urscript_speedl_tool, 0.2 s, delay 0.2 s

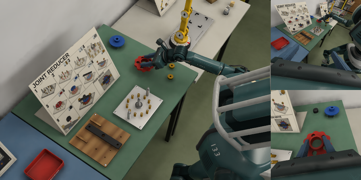R 105 1294 1092, -75 60 27, 33 0 94, 46. L 8 1042 311, 7 51 85, 99 3 -11, 110. Base. Camera 1363, 4 82 58, 100 -4 0

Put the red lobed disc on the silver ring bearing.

speedl(in_tool([0.052, -0.213, -0.075, 0.31, 0.03, -0.22]), a=5) # right
rq_move(172) # right
speedl(in_tool([0.000, 0.000, 0.000, 0.00, 0.00, 0.00]), a=5) # left
rq_move(0) # left
set_base([0.000, 0.000, 0.00])
